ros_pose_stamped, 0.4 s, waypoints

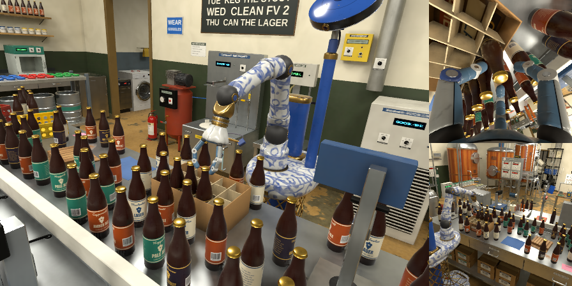R 570 -26 232, 31 -4 -95, 95 3 31, 54, tips 0 -35 146, 30 18 147, -30 18 147. Base. Camera 1250 480 632, -77 -54 -34, -59 80 5
pose: {position: {x: 0.5697, y: -0.0260, z: 0.2316}, orientation: {x: 0.690, y: 0.707, z: 0.094, w: 0.126}}
gripper: {position: 0.0540}
thumb: {thumb_x: 0.0000, thumb_y: -0.0350, thumb_z: 0.1464}
index: {index_x: 0.0302, index_y: 0.0176, index_z: 0.1468}
middle: {middle_x: -0.0303, middle_y: 0.0176, middle_z: 0.1467}
base: {forward: 0.0000, left: 0.0000, turn_left: 0.000}

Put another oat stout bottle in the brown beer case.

pose: {position: {x: 0.5680, y: -0.0102, z: 0.2795}, orientation: {x: 0.683, y: 0.714, z: 0.096, w: 0.125}}
gripper: {position: 0.0559}
thumb: {thumb_x: 0.0000, thumb_y: -0.0356, thumb_z: 0.1464}
index: {index_x: 0.0311, index_y: 0.0183, index_z: 0.1468}
middle: {middle_x: -0.0312, middle_y: 0.0183, middle_z: 0.1466}
base: {forward: 0.0000, left: 0.0001, turn_left: 0.000}
